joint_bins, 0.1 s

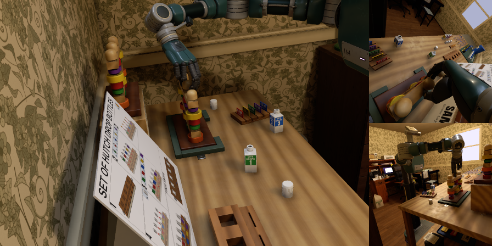R joints 96 32 -94 63 132 -90 -88, 586 -106 181, 1 0 -100, -48 88 0, 40, tips 15 19 124, 24 74 126, 7 74 125, -10 40 66, -21 39 59. Torso joints 696. Base. Camera 712 920 572, -9 -89 -45, -98 15 -10

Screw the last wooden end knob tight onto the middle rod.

128 115 127 112 121 105 92 106 128 128 128 128 128 128 128 128 128 128 128 128 128 128 128 128 128 128 128
